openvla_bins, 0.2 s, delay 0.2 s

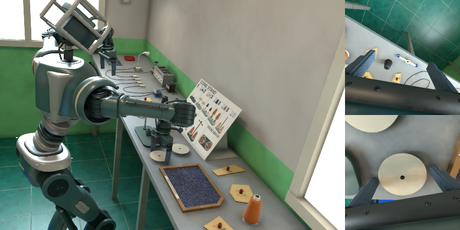R -61 190 1601, -14 90 41, 57 41 -71, 110. L -359 -250 1893, -7 88 46, -63 -40 66, 110. Base. Camera 861, 13 -90 -42

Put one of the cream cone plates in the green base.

128 128 128 128 128 128 155 128 128 128 128 128 128 255 128 128 128
